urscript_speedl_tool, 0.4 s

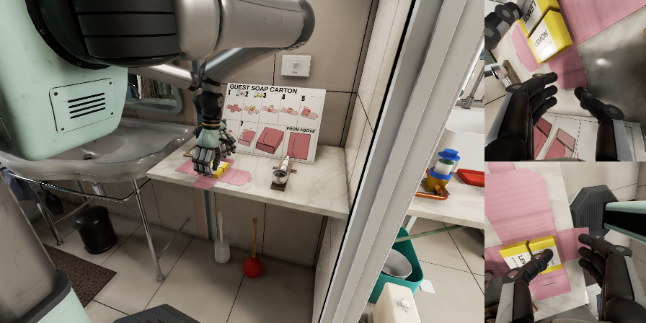R -112 420 702, -7 99 -15, -47 -16 -87, 40, tips 0 -29 145, 23 29 146, 0 29 146, -23 29 146. L -66 435 858, 42 81 -41, -44 58 69, 27, tips 0 24 145, 23 -21 147, 0 -20 147, -23 -20 147. Base. Camera 1326, 0 49 87, 100 0 0

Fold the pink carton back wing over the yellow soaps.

speedl(in_tool([0.000, 0.000, 0.000, 0.00, 0.00, 0.00]), a=5) # right
rq_move(161) # right
set_thumb([0.000, -0.003, 0.001]) # right
set_index([0.000, 0.000, 0.000]) # right
set_middle([0.000, 0.000, 0.000]) # right
set_ring([0.000, 0.000, 0.000]) # right
speedl(in_tool([0.003, -0.026, -0.031, 0.00, 0.00, 0.00]), a=5) # left
rq_move(202) # left
set_thumb([0.000, 0.000, 0.000]) # left
set_index([0.000, 0.000, 0.000]) # left
set_middle([0.000, 0.000, 0.000]) # left
set_ring([0.000, 0.000, 0.000]) # left
set_base([0.000, 0.000, 0.000])
